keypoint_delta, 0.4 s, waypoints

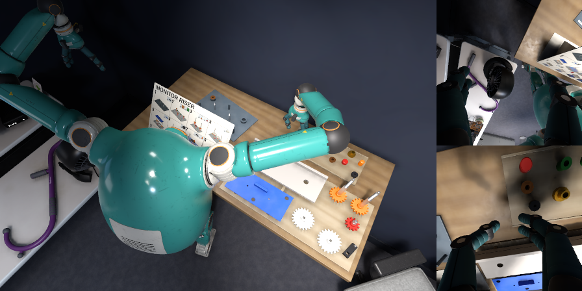R 320 943 682, 2 100 -1, 73 -2 -68, 31, tips 0 -25 146, 12 23 147, -12 23 146. L -556 660 814, 0 100 -1, 97 -1 -25, 126, tips 0 75 145, 12 -74 147, -12 -74 147. Base. Camera 1876, -2 84 54, 100 3 0

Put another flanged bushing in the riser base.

R618513418504500506497499488t500500500i500499500m500500500 L500500500 B500500500
